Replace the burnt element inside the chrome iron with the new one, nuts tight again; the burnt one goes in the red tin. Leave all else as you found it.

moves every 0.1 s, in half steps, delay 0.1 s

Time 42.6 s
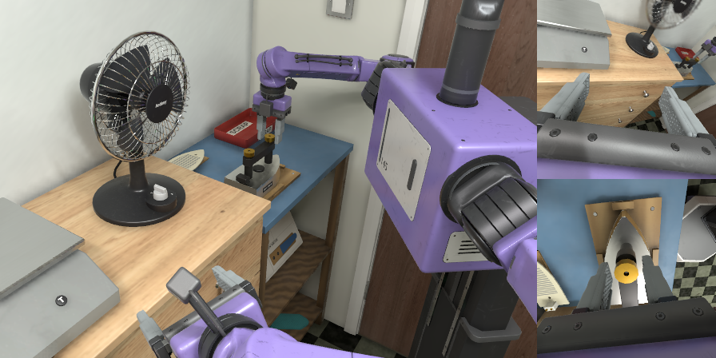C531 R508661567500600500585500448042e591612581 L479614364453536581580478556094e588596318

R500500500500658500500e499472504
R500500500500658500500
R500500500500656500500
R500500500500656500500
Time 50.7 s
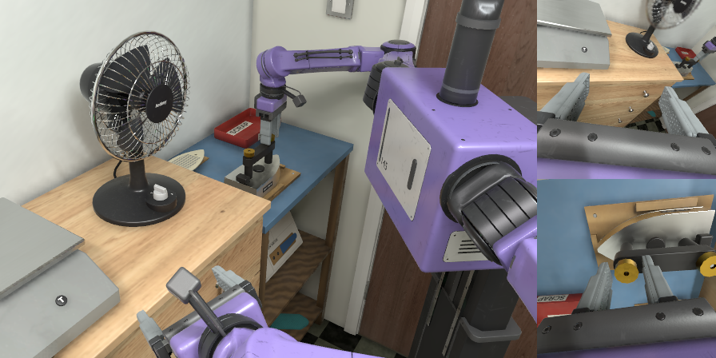C531 R508661567500600501448500415042e591603582 L479614364453536581580478556094e588596318

R500500500500650500500
R500500500498618500500
R500500500500580500500
R500500500500544500500
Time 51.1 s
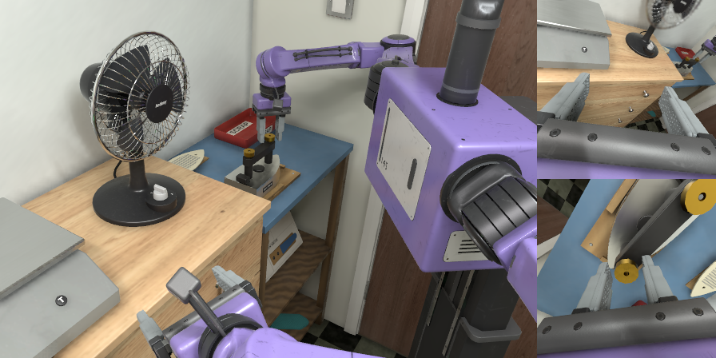C531 R508661567500600500404500472042e590600583 L479614364453536581580478556094e588596318

hold
hold
R500500500500502500460
R500500500500500500460
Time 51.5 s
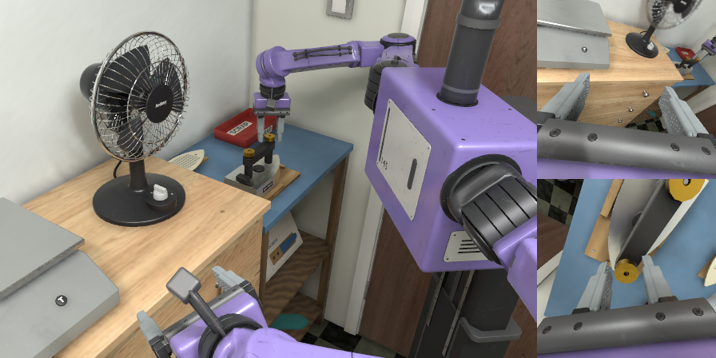C531 R508661567500600500401501485042e590599583 L479614364453536581580478556094e588596318

R500500500500500500467
hold
R500500500500494500500
R500500500500470500500
R500500500500438500500
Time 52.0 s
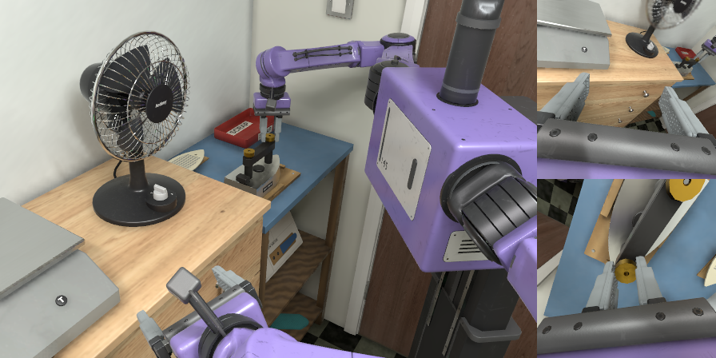C531 R508661567500600500401501484027e590599583 L479614364453536581580478556094e588596318

R500500500500402500500
R500498500500376500500e502528498
R500500500500358500500
R500500500500350500500
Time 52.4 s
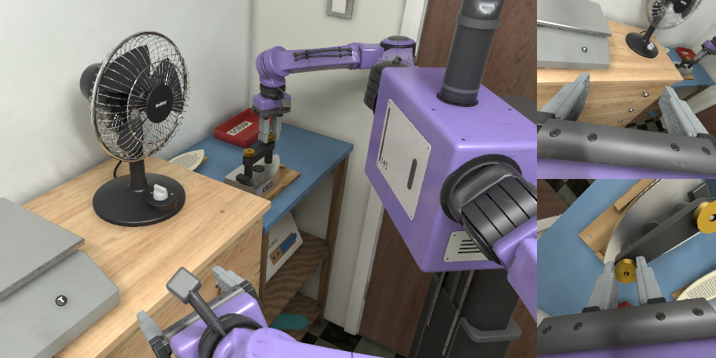C531 R508661567500600501421501439027e590601583 L479614364453536581580478556094e588596318

R500500500498348500500
R500500500498348500500
R500500500500346500500
R500500500500346500500
